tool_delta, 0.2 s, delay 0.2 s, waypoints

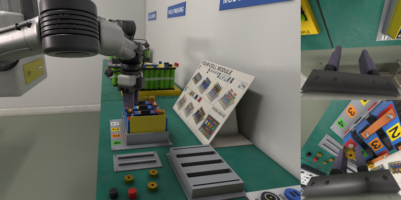R -65 252 728, -1 100 0, 37 0 93, 23. L -115 175 1097, 0 100 0, -6 0 -100, 46. Base. Camera 1164, 1 32 95, 100 -2 0

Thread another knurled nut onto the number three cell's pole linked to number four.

R457567478500499420491 L500500500500500499500 B500500500
